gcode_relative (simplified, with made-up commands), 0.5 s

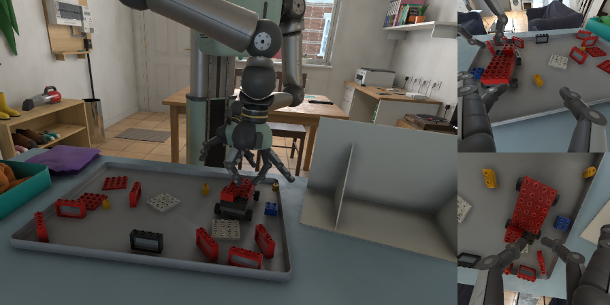R 530 -268 105, 0 -2 -100, 39 92 -2, 24, tips 0 -22 145, 23 103 129, 0 20 147, -23 103 129. L 351 -236 81, 58 -69 -43, -78 -62 -8, 88, tips 0 54 145, 23 -99 133, 0 -52 147, -23 -102 129. Base. Camera 984 -638 410, -76 52 -38, 54 84 6

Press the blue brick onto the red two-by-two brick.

T1 G91 G1 X7.1 Y17.1 Z-4.9 A0.5 B0.1 C18.6 S23.9
T2 G91 G1 X-6.9 Y-4.7 Z1.9 A0.0 B0.0 C0.0 S88.2
